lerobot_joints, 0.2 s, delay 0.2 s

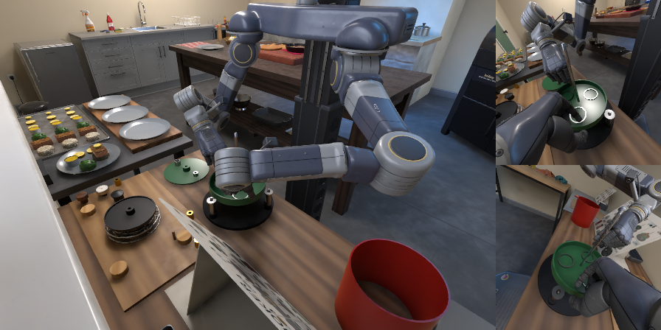R joints 50 27 -70 114 62 -96 -27, 324 -48 106, -21 6 -98, 25 97 1, 7, tips 15 31 124, 15 63 125, 6 43 71, -10 41 62, -21 39 58. L joints 44 73 -91 82 116 -88 -54, 377 127 126, -42 9 -90, 18 98 2, 8, tips 15 -30 124, 15 -63 125, 7 -43 68, -10 -41 61, -21 -39 55. Torso joints 589. Base. Camera 741 526 582, -56 -61 -56, -74 67 0
{"right_j1.pos": 50.1, "right_j2.pos": 26.6, "right_j3.pos": -70.0, "right_j4.pos": 114.2, "right_j5.pos": 61.9, "right_j6.pos": -95.8, "right_j7.pos": -27.2, "right_grip.pos": 8, "right_thumb_x.pos": 15.1, "right_thumb_y.pos": 30.6, "right_thumb_z.pos": 124.2, "right_index_x.pos": 15.3, "right_index_y.pos": 62.8, "right_index_z.pos": 125.4, "right_middle_x.pos": 6.4, "right_middle_y.pos": 42.8, "right_middle_z.pos": 71.3, "right_ring_x.pos": -9.9, "right_ring_y.pos": 40.6, "right_ring_z.pos": 62.4, "right_little_x.pos": -21.2, "right_little_y.pos": 39.2, "right_little_z.pos": 57.9, "left_j1.pos": 43.5, "left_j2.pos": 72.8, "left_j3.pos": -91.0, "left_j4.pos": 82.1, "left_j5.pos": 116.0, "left_j6.pos": -88.4, "left_j7.pos": -54.3, "left_grip.pos": 8, "left_thumb_x.pos": 15.4, "left_thumb_y.pos": -29.9, "left_thumb_z.pos": 123.9, "left_index_x.pos": 15.3, "left_index_y.pos": -63.2, "left_index_z.pos": 124.9, "left_middle_x.pos": 6.6, "left_middle_y.pos": -42.9, "left_middle_z.pos": 68.4, "left_ring_x.pos": -10.2, "left_ring_y.pos": -41.1, "left_ring_z.pos": 61.2, "left_little_x.pos": -21.3, "left_little_y.pos": -39.0, "left_little_z.pos": 54.9, "t1.pos": 589.1, "forward.pos": 0.0, "left.pos": 0.0, "turn_left.pos": 0.0}

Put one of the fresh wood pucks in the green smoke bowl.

{"right_j1.pos": 39.4, "right_j2.pos": 39.0, "right_j3.pos": -61.2, "right_j4.pos": 105.8, "right_j5.pos": 68.2, "right_j6.pos": -92.7, "right_j7.pos": -24.5, "right_grip.pos": 18, "right_thumb_x.pos": 15.0, "right_thumb_y.pos": 23.8, "right_thumb_z.pos": 124.2, "right_index_x.pos": 15.3, "right_index_y.pos": 69.7, "right_index_z.pos": 125.3, "right_middle_x.pos": 6.5, "right_middle_y.pos": 43.2, "right_middle_z.pos": 74.1, "right_ring_x.pos": -9.9, "right_ring_y.pos": 40.6, "right_ring_z.pos": 65.8, "right_little_x.pos": -21.1, "right_little_y.pos": 39.1, "right_little_z.pos": 59.5, "left_j1.pos": 57.6, "left_j2.pos": 75.6, "left_j3.pos": -89.6, "left_j4.pos": 90.1, "left_j5.pos": 117.9, "left_j6.pos": -84.2, "left_j7.pos": -44.8, "left_grip.pos": 11, "left_thumb_x.pos": 14.6, "left_thumb_y.pos": -29.2, "left_thumb_z.pos": 123.9, "left_index_x.pos": 15.2, "left_index_y.pos": -64.6, "left_index_z.pos": 124.9, "left_middle_x.pos": 6.6, "left_middle_y.pos": -43.2, "left_middle_z.pos": 71.1, "left_ring_x.pos": -10.2, "left_ring_y.pos": -41.0, "left_ring_z.pos": 64.3, "left_little_x.pos": -21.4, "left_little_y.pos": -39.6, "left_little_z.pos": 59.1, "t1.pos": 588.5, "forward.pos": -0.2, "left.pos": 0.0, "turn_left.pos": 0.0}
